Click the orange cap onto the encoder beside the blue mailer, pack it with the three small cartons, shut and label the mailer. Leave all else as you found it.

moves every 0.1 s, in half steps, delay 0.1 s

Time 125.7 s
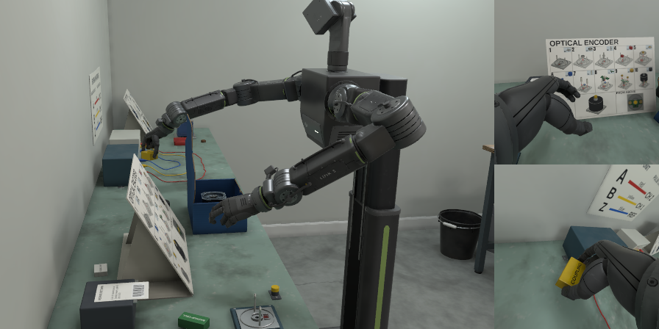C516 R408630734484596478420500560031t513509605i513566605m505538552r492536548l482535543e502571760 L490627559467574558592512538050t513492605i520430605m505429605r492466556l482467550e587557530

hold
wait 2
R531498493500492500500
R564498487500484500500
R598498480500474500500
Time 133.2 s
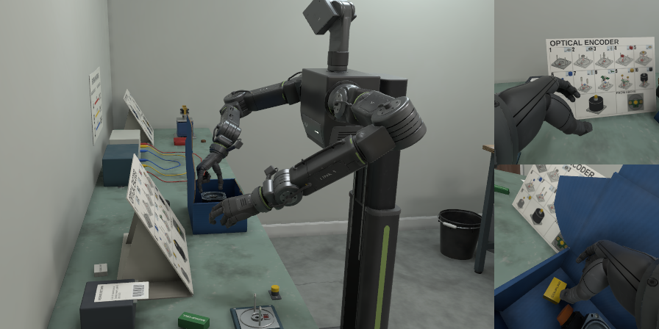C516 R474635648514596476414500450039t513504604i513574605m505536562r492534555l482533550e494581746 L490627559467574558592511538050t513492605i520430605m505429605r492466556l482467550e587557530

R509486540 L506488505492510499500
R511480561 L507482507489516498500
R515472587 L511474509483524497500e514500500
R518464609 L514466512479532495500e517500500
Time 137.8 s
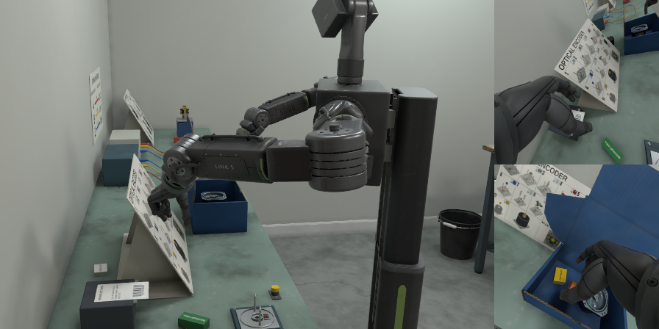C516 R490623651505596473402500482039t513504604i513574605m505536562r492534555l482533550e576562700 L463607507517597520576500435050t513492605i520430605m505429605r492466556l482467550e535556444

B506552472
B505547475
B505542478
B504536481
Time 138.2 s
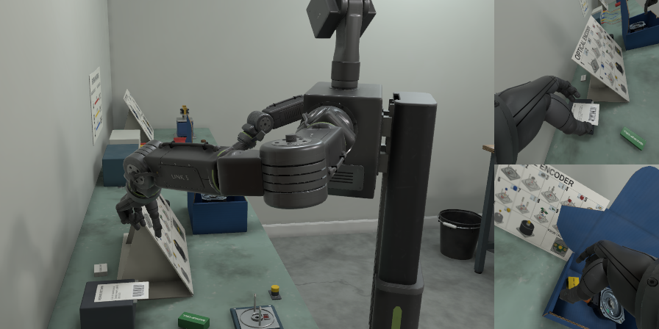C516 R490623636503596473400500491039t513504604i513574605m505536562r492534555l482533550e580562677 L451608495519597518570500429050t513492605i520430605m505429605r492466556l482467550e518556426

B503529484
B502522488
B501514492
B501507496
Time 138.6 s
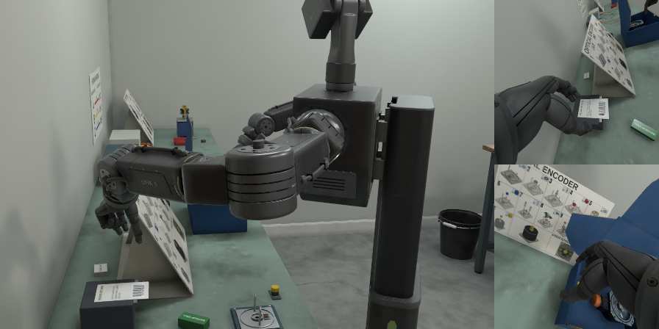C516 R490623627501596473400500496039t513504604i513574605m505536562r492534555l482533550e582562664 L444608488520596518567500426050t513492605i520430605m505429605r492466556l482467550e507556416

hold
hold
hold
hold
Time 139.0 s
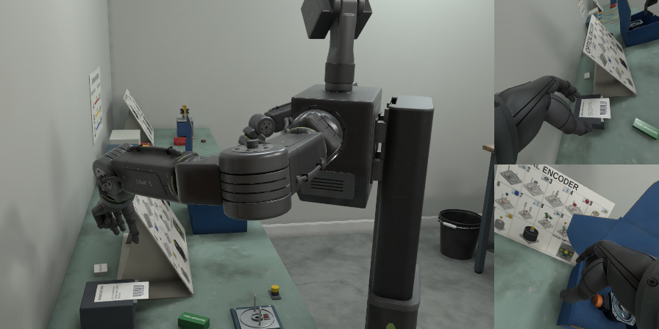C516 R490623627501596473400500496039t513504604i513574605m505536562r492534555l482533550e582562662 L443607488519597517566500425050t513492605i520430605m505429605r492466556l482467550e506556415

hold
hold
L502498499
R503498500e503512500 Le500512500
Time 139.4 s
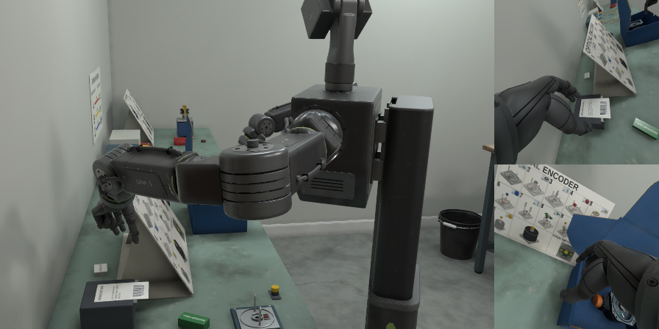C516 R490623627501596473400500496039t513504604i513574605m505536562r492534555l482533550e582562662 L443607488520597517566500425050t513492605i520430605m505429605r492466556l482467550e506556415

Re506520498 L503496500e502522499
Re509530499 Le502532499
R502496499e509536499 Le502538499
Re508542497 L502498499e502542499
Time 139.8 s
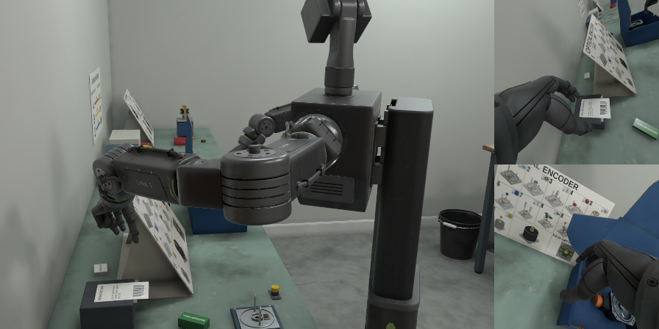C516 R490623627501596473400500496039t513504604i513574605m505536562r492534555l482533550e583564662 L443607488519597517566500425050t513492605i520430605m505429605r492466556l482467550e506559415

Re506546498 Le500548500
Re506548498 Le498550501
Re506546498 Le498552501
Re504544499 Le497548502
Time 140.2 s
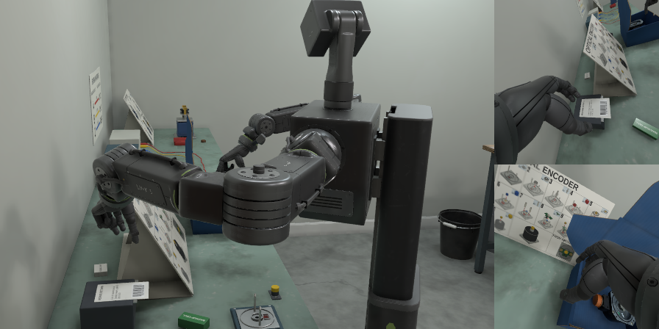C516 R490623627501596473400500496039t513504604i513574605m505536562r492534555l482533550e584571662 L443607488519597517566500425050t513492605i520430605m505429605r492466556l482467550e506566415

R502500499e502538499 L503500500e496544501
Re500532500 Le496538501
R502502499e500524500 Le496528501
hold
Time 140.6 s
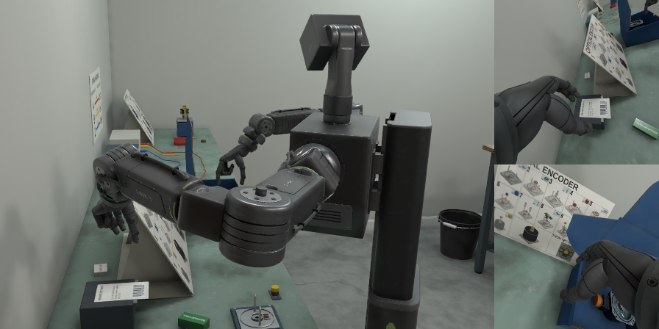C516 R490623627501596473400500496039t513504604i513574605m505536562r492534555l482533550e585578662 L443607488519597517566500425050t513492605i520430605m505429605r492466556l482467550e506573415

L502500499
hold
hold
hold
hold
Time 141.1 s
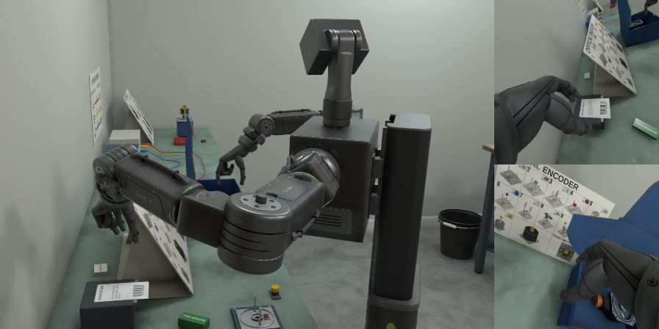C516 R490623627501596473400500496039t513504604i513574605m505536562r492534555l482533550e585579662 L443607488519597517566500425050t513492605i520430605m505429605r492466556l482467550e506575415

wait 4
R503510500e500512500 L502510499e498514501
R503528500e500528500 L502528499e498530501
R503544500e500544500 L503546500e500544500
R502554499e498552501 L503554500e500550500
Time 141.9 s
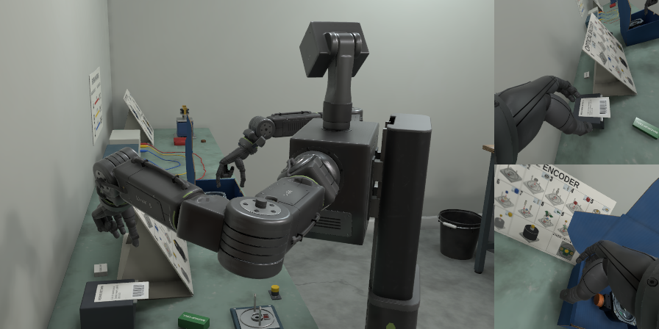C516 R490626627501596473400500496039t513504604i513574605m505536562r492534555l482533550e585581662 L443610488520597517566500425050t513492605i520430605m505429605r492466556l482467550e506577415

R502552499e498552501 L503552500e500554500
R502540499e498546501 L502540499e498548501
hold
hold
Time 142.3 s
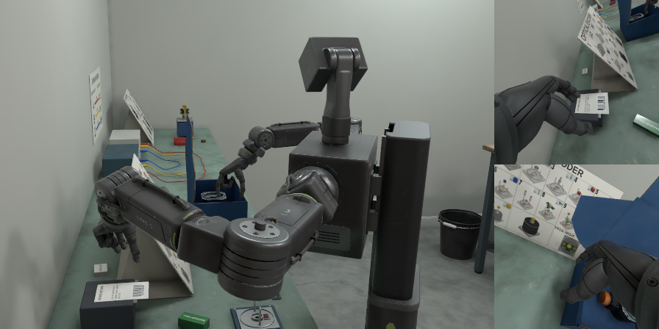C516 R490634627501596473400500496039t513504604i513574605m505536562r492534555l482533550e585589662 L443618488519597517566500425050t513492605i520430605m505429605r492466556l482467550e506585415

hold
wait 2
Lt500501500i500498501m500503499
Lt499506500i498492501m499514493
Lt499513500i495486500m499527480
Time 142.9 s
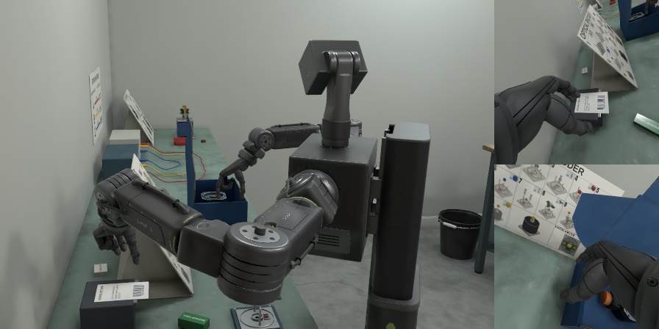C516 R490634627501596473400500496039t513504604i513574605m505536562r492534555l482533550e585591662 L443619488520597517566500425050t513492605i520428606m505431605r492466556l482467550e506586415

Lt500516499i495485498m500530468
Lt500513498i495490497m501519466
Li497495498m501508477
Lt500503499
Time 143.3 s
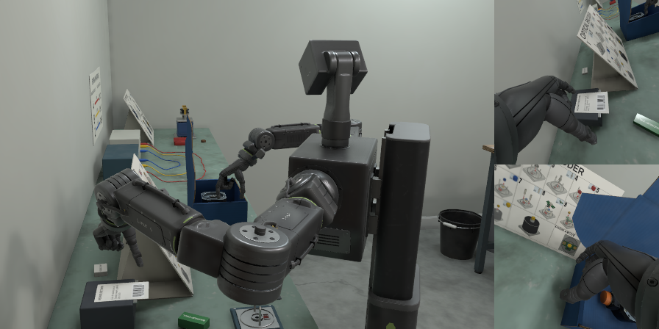C516 R490634627501596473400500496039t513504604i513574605m505536562r492534555l482533550e585591662 L443619488520597517566500425058t512509604i514412604m505463569r492466556l482467550e506586415

Lm500500496
hold
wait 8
L485508513498506501500t500493501i500507502
L462520526500510503500t500491501i500511502
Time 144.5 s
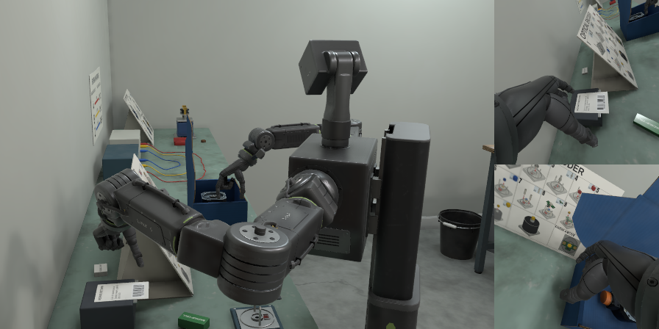C516 R490634627501596473400500496039t513504604i513574605m505536562r492534555l482533550e585591662 L443619488520597517566500425061t512510603i513411604m505463562r492466556l482467550e506586415

L439532542498516504500t500491501
L426540551498520504500t500494500i500506500
L419542559498522504500t500498500i500501500
L419544562498524504500t500486501i500513501m500500499r500500499l501500499
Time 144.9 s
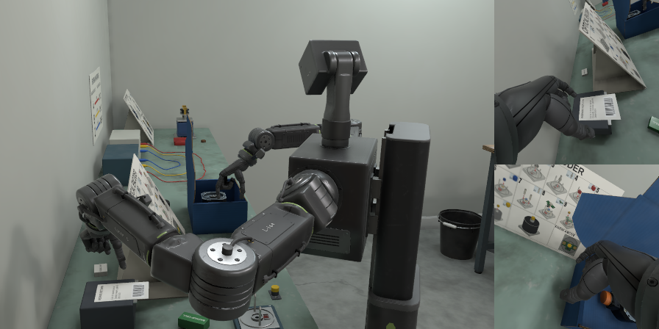C516 R490634627501596473400500496039t513504604i513574605m505536562r492534555l482533550e585591662 L433624494520597514559500419045t513500604i513422605m505463562r492466556l482467550e495596420

L420544568496522505500t500497500i500502500m500501500r500500499l501500500e409552583
L428544575496520505500t500488500i500511500m500500499l501500499e417536584
L438540582496516505500t500504499i500495499m500500501r500500501l500500501e428518579
L449538584498512504500e436510576
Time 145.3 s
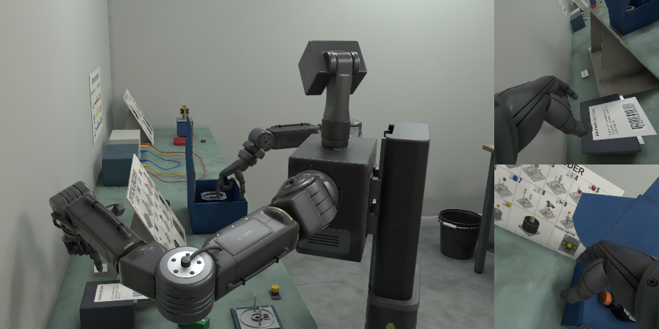C516 R490634627501596473400500496039t513504604i513574605m505536562r492534555l482533550e585591662 L420631505520597511549500413032t513491605i513431606m505463561r492466555l482467549e479606433

L462532585499508506500
L473528584t500503500
L481526584
L484526582
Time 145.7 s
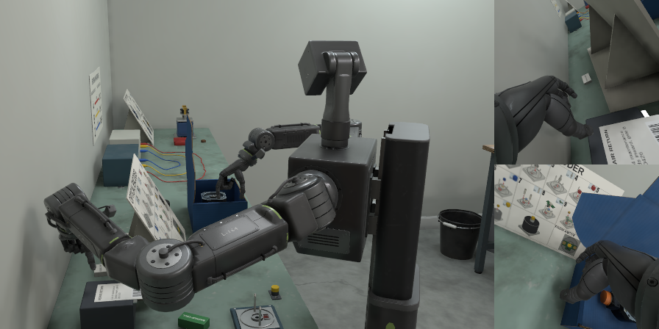C516 R490634627501596473400500496039t513504604i513574605m505536562r492534555l482533550e585591662 L414637519519598509544500410040t512497604i513424605m505463562r492466556l482467550e470608445

L486526578
L487526575500500500500
L489526571
L491528567
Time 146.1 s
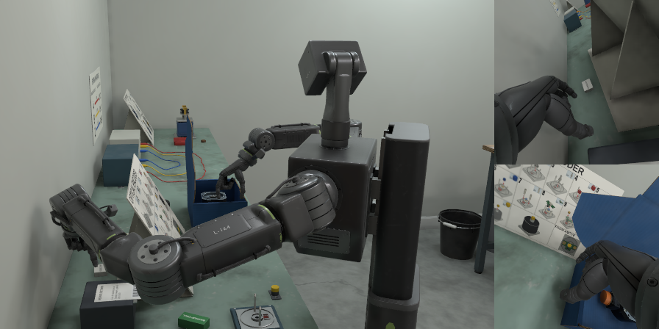C516 R490634627501596473400500496039t513504604i513574605m505536562r492534555l482533550e585591661 L411641532519598509544499410041t512497604i513424605m505463562r492466556l482467550e465610455

L493528563
L492530562
L491530560
L491530560
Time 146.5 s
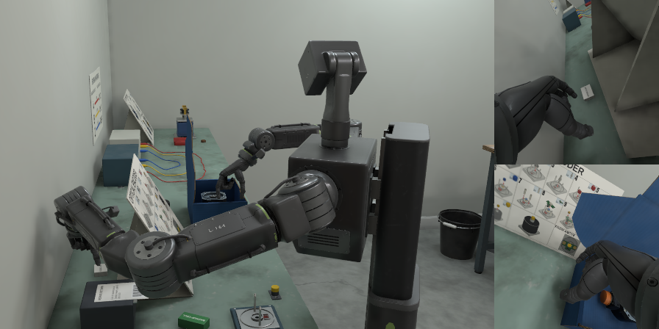C516 R490634627501596473400500496039t513504604i513574605m505536562r492534555l482533550e585591661 L409646543519598509544499410041t512497604i513424605m505463562r492466556l482467550e462613464

L493526553
L495522545
L496514529
hold
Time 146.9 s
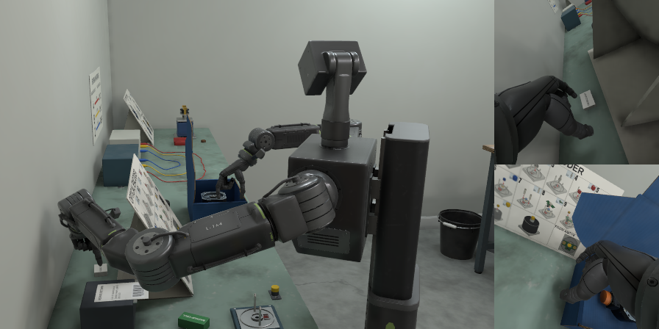C516 R490634627501596473400500496039t513504604i513574605m505536562r492534555l482533550e585591661 L408651551519598509544499410041t512497604i513424605m505463562r492466556l482467550e460614473

hold
hold
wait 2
L499508513
L496518529
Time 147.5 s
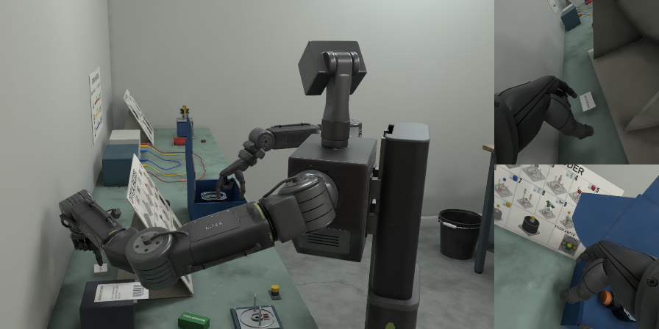C516 R490634627501596473400500496039t513504604i513574605m505536562r492534555l482533550e585591661 L407651553519598509544500410041t512497604i513424605m505463562r492466556l482467550e460615475

L493528546
L492534552
L493536549
L495538538
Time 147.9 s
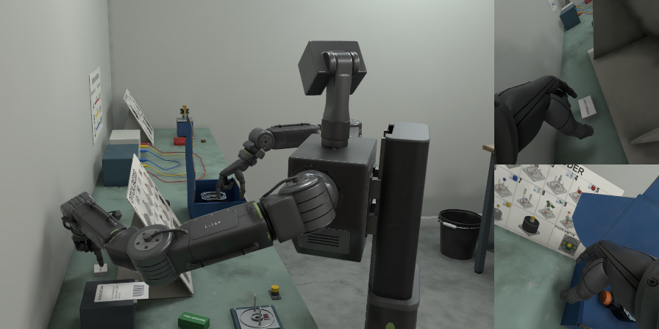C516 R490634627501596473400500496039t513504604i513574605m505536562r492534555l482533550e585591661 L406655559519598509544499410041t512497604i513424605m505463562r492466556l482467550e460616481

L497538524
L499540513e504508524
L501538504
L500534500
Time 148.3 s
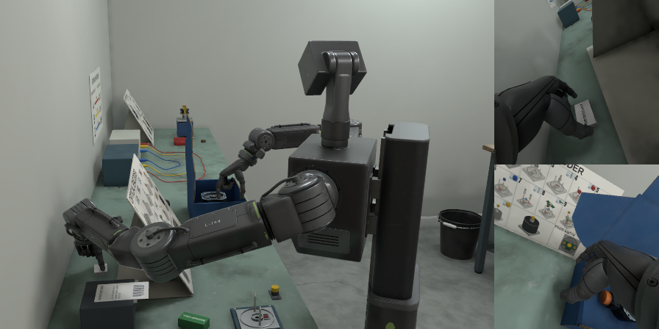C516 R490634627501596473400500496039t513504604i513574605m505536562r492534555l482533550e585591661 L405662564519598509544499410041t512497604i513424605m505463562r492466556l482467550e460618488

L502522499
L502512499
hold
hold
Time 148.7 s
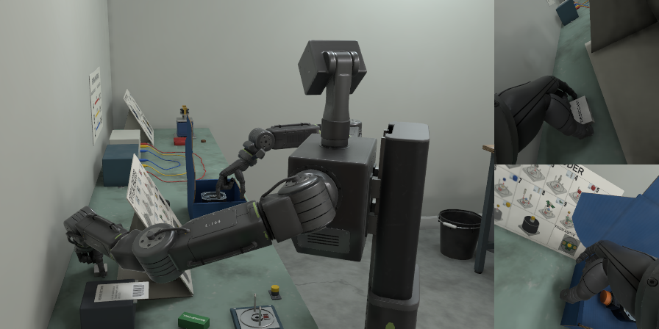C516 R490634627501596473400500496039t513504604i513574605m505536562r492534555l482533550e585591661 L405666565519598509544500410041t512497604i513424605m505463562r492466556l482467550e461619489

hold
Lt500495500i500506500
hold
Li500506500
Lt500495500i500506500
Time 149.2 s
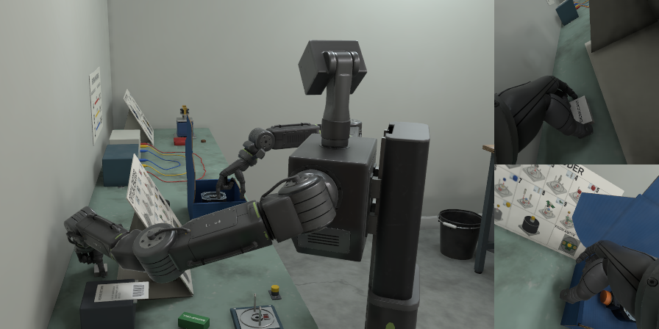C516 R490634627501596473400500496039t513504604i513574605m505536562r492534555l482533550e585591661 L405666565519598509544500410036t513495604i513429605m505463562r492466556l482467550e461619489

Li500506500
Lt500496500
Lt500495500i500505500
Lt500498500i500502500r500500499
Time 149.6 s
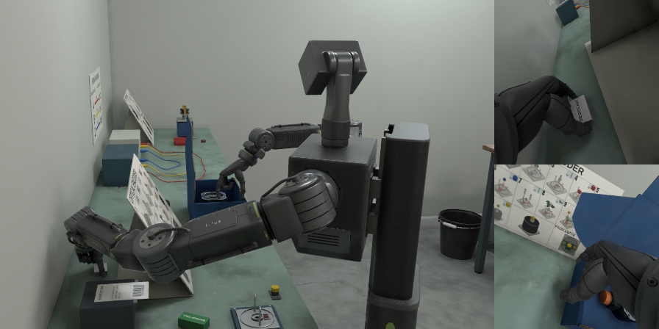C516 R490634627501596473400500496039t513504604i513574605m505536562r492534555l482533550e585591661 L405666565519598509544500410032t513492604i513433605m505463562r492466556l482467550e461619489

Lt500493500i500507500m500500499r500500498l500500499
Lt501489500i501511499m500500497r500500497l501500498
L500494497t500488499i501513498
L500482497t500487499i501514498m500500497r500500497l501500498
L503466493t500487498m500500497l501500498
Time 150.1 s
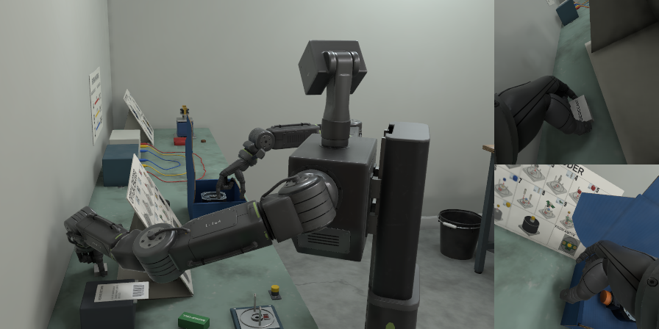C516 R490634627501596473400500496039t513504604i513574605m505536562r492534555l482533550e585591661 L405666565519598509544500410029t513491605i513434605m505463560r492466553l483467549e461619489

L506452484r500500498
L509446467m501500497r500500498l500500498
L511444449
L512448440i502513498m500500498r500500498l500500498
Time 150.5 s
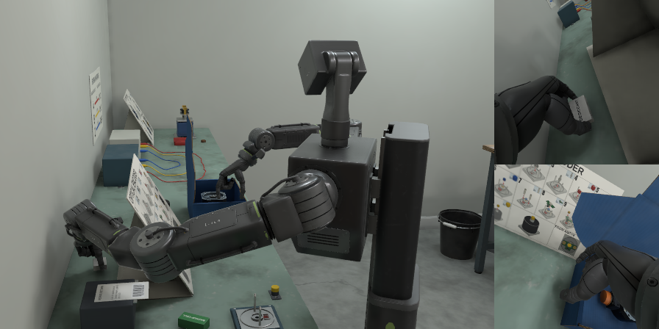C516 R490634627501596472400500496039t513504604i513574605m505536562r492534555l482533550e585591661 L406660563519598509544500410029t513490604i512435605m505463557r492466551l483467546e460617486

L512454440m500500498r500500498
L510466454
L507478471
Lm500499498r500499499l500499499
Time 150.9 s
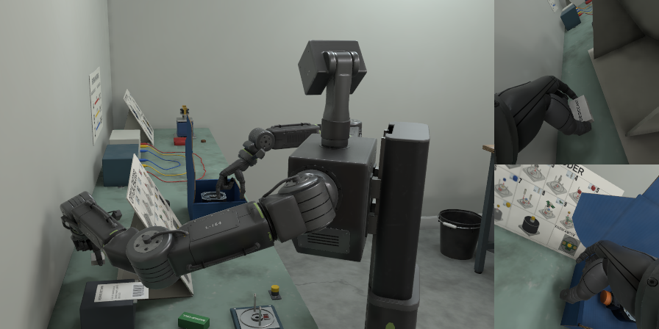C516 R490634627501596473400500496039t513504604i513574605m505536562r492534555l482533550e585591661 L407653554518598509544500410029t512490604i513435605m505463554r492467549l482467545e460615476

hold
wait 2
Lt501487499r499499499l500499499
hold
L502500496
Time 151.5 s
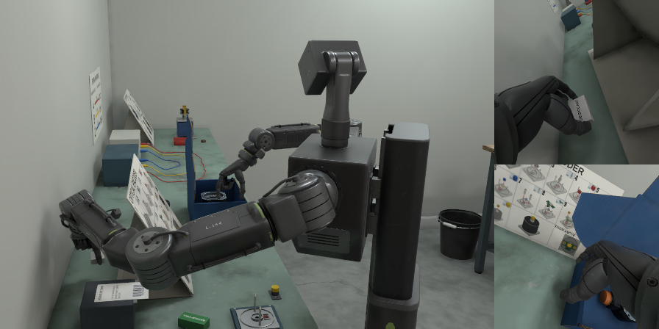C516 R490634627501596473400500496039t513504604i513574605m505536562r492534555l482533550e585591661 L408651552519598509544500410029t513490604i513435605m505462552r491465547l482465543e460615474

hold
hold
L500498497
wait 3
R497498471500492500500t500505500i500495500 L505490482
R489498439500484500500 L509482464
R483498405500476500500t500505500i500495500 L512472443
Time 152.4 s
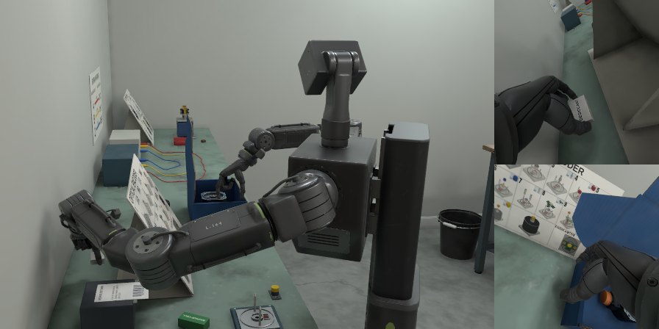C516 R490634626501596472400500495038t513504604i513573605m505536562r492534555l482533550e585591662 L408651552519598509544500410029t513490604i513435605m505462552r491465547l482465543e460615474

R479498383500470500500t500504500i500496500 L514466432e511484439
R477498370500466500500t500505500i500494500 L515460424
R477498365500464500500t501519498i502481497m500500498r500500498l500500499 L514458419
R477498365500462500500t500503500i500496500m500500501r499500500l500500501 L517460415
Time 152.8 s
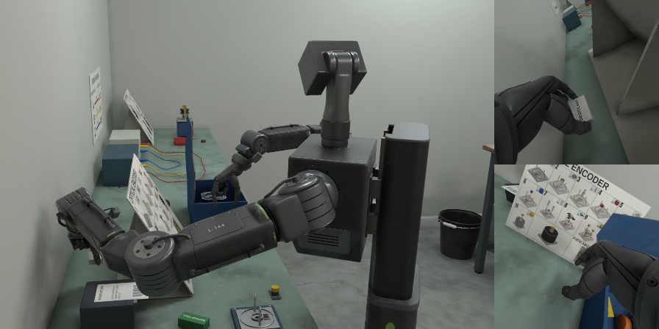C516 R487634609506596473402500480029t513510604i513567605m505536562r492534555l482533550e572592664 L409646542518598509544500410029t513490604i513435605m505462552r491465547l482465543e462613464

R477498365498462501500t500497500i500505500 L518464410
R477498365498464501500i499511501r500500501l500500501 L519466404
R476498363498464501500e359508469 L521468397
R476498363498464501500e357506456 L522468395502498499500
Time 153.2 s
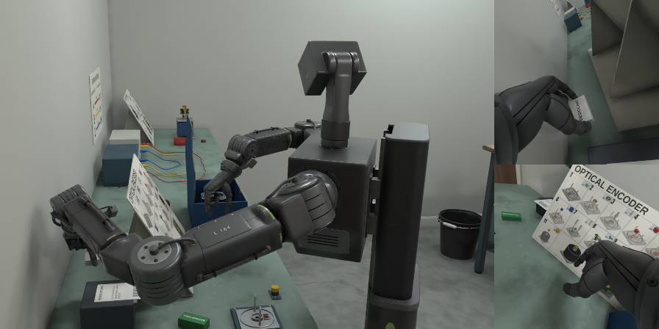C516 R483634588511596475408500460025t513513604i513565605m505536563r491534555l482533550e551593663 L412640528518598509544500410029t513490604i513435605m505462552r491465547l482465543e466610453

R478500364500464500500e359504445 L525470392502492499500
R478500364500464500500e363506432 L531472391504480495500
R477500365500464503500e369502421 L535474390506468491500
R477498365500464503500 L540476387509456489500
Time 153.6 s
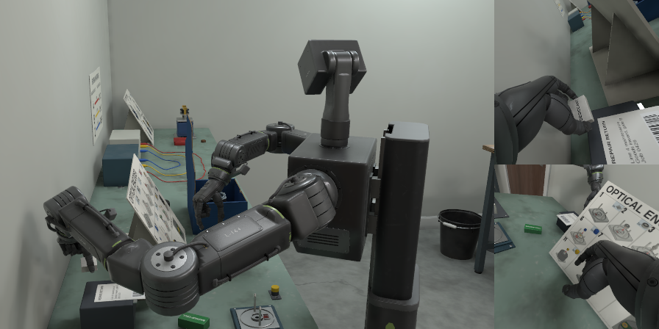C516 R479634566517596478418501442028t513512604i513567605m505536563r492534556l482533550e528594655 L415636511518598511548501412029t513490604i513435605m505462552r491465547l482465543e474607439

R477498365498464501500 L543476387511448488500
R478502367498464501500 L545478386511446488500
R478508367498464501500 L547478389511446488500
R477516370498464501500 L542480400511450488500
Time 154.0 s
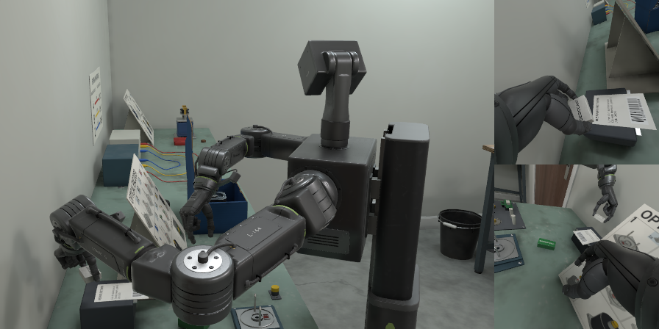C516 R475634544521596482432501427028t513512604i513567605m505536563r492534556l482533550e508595640 L422632492520596522570502428029t513490604i513435605m505462552r491465547l482465543e489600424

R477524370498464501500e426522376 L537482416509456489500
R477530372498464501500e438522375 L526488446
R476534375498464501500 L514494471502484496500
R480534387498468501500
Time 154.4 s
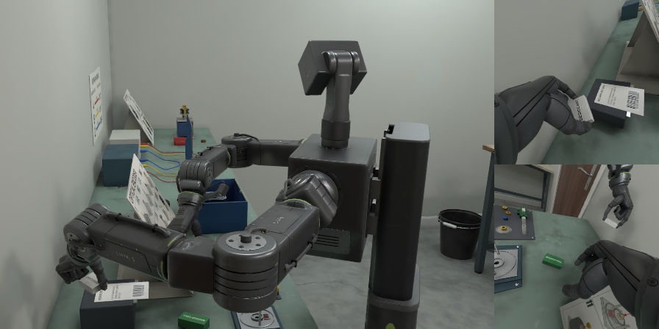C516 R471638522524596486449501414028t513512604i513567605m505536563r492534556l482533550e495598620 L427629478519593532586500448029t513490604i513435605m505462552r491465547l482465543e504589416

R483528405500474503500 L503498498
R490518436500482503500 L504498502500500500500
L504496502
hold
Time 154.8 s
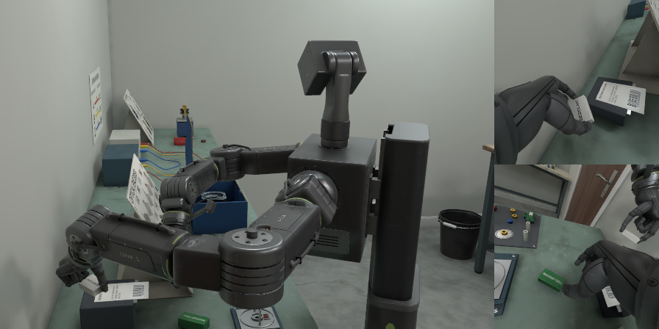C516 R468642506526596491463501407028t513512604i513567605m505536563r492534556l482533550e490602602 L428629477519593532587500451029t513490604i513435605m505462552r491465547l482465543e505588415

R500500500498500501500
R501500502
hold
hold
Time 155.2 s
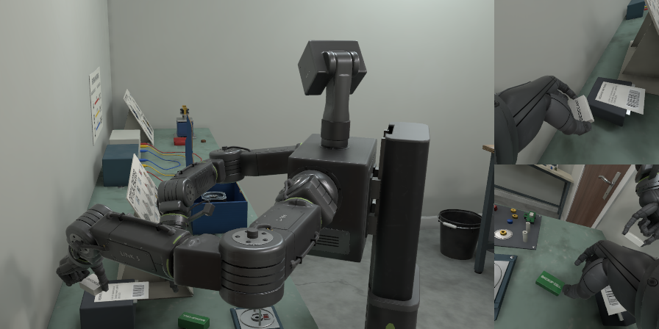C516 R468643504526596491465500406028t513512604i513567605m505536563r492534556l482533550e490602601 L428629477519593532587500451029t513490604i513435605m505462552r491465547l482465543e505588415

hold
R502500503 L503498505
hold
hold
hold
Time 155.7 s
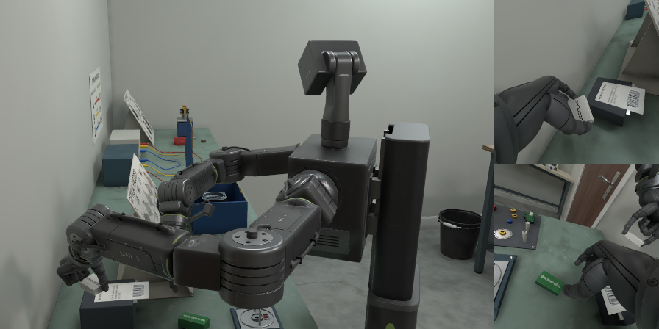C516 R468643504526596490465500406028t513512604i513567605m505536563r492534556l482533550e490603601 L428629477519593532587500451029t513490604i513435605m505462552r491465547l482465543e505588415

hold
R507514500
R513532498
R518554495
R521566492
